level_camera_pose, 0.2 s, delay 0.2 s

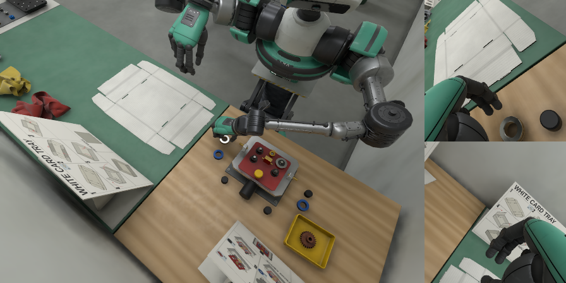R -38 407 463, 0 100 0, -54 0 -84, 23, tips 15 28 124, 24 66 126, 6 66 125, -10 40 66, -21 39 60. L 70 720 432, 1 100 0, 80 0 -59, 47, tips 15 -15 125, 24 -77 126, 6 -78 126, -10 -40 66, -22 -39 59. Base. Camera 766, 2 87 49, 100 -3 0
R491602366500600500446500416023t500500500i500500500m500500500r500500500l500500500 L518680358501600500580500441047t500500500i500500500m500500500r500500500l500500500 B500500500

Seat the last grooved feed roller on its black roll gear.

Ri500501500l500499500 L518684358500600500580500441043t500497500i500503500m500504500
